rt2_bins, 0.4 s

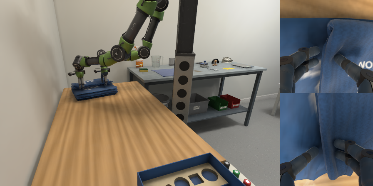R 515 -71 880, 13 -16 -98, 59 -78 20, 28, tips 0 -22 145, 12 22 147, -12 23 146. L 670 43 880, 10 -13 -99, 59 -79 17, 26, tips 0 22 146, 12 -20 147, -12 -21 147. Base. Camera -36 1163 1284, 18 -92 -35, -98 -19 0

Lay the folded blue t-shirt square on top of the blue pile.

0 131 125 129 116 119 127 223 128 133 128 128 124 128 128 124 128 131 125 129 119 120 128 236 128 124 129 128 134 128 128 133 128 128 128 128
